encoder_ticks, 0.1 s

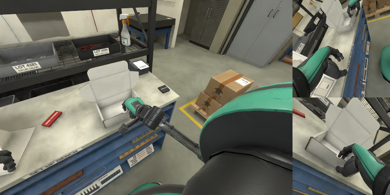R joints -14 24 -13 135 -7 -58 30, 428 -179 248, 37 0 -93, 93 2 37, 30, tips 15 24 124, 25 69 125, 7 69 125, -10 42 60, -22 40 55. L joints -9 62 14 134 79 -73 -16, 357 241 328, 0 0 -100, -65 76 0, 37, tips 15 -21 125, 24 -73 125, 6 -73 125, -10 -40 66, -22 -39 59. Torso joints 322. Base. Head -33 42. Camera 93 -46 701, 58 -41 -70, -55 -84 3
1890,2326,1900,3588,1965,1387,2389,30,15,24,124,25,69,125,7,69,125,-10,42,60,-22,40,55,1940,2751,2207,3572,2948,1216,1870,37,15,-21,125,24,-73,125,6,-73,125,-10,-40,66,-22,-39,59,322,0,0,2048,1669,2526

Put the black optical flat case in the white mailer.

1890,2326,1900,3588,1965,1387,2389,46,15,15,124,24,77,125,7,77,125,-10,39,64,-21,39,58,1940,2750,2207,3572,2948,1216,1870,37,15,-21,124,24,-74,126,6,-73,125,-10,-40,67,-21,-39,59,322,0,0,2048,1670,2526
